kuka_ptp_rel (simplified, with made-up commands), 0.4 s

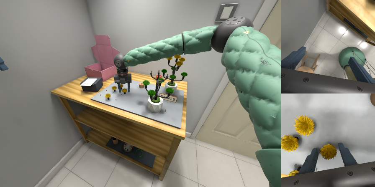R joints 114 13 -112 97 -68 72 70, 725 131 42, 0 0 -100, 10 -100 0, 52. L joints 21 110 -1 110 115 -102 19, 519 633 283, 0 0 -100, 0 -100 0, 110. Torso joints 444. Base. Head 1 35. Camera 147 7 421, 82 1 -57, 1 -100 0

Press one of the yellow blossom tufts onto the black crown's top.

R: PTP_REL {A1 0.05, A2 -0.14, A3 -0.06, A4 -0.07, A5 0.03, A6 0.16, A7 0.03}
R: GRIP(20.2)
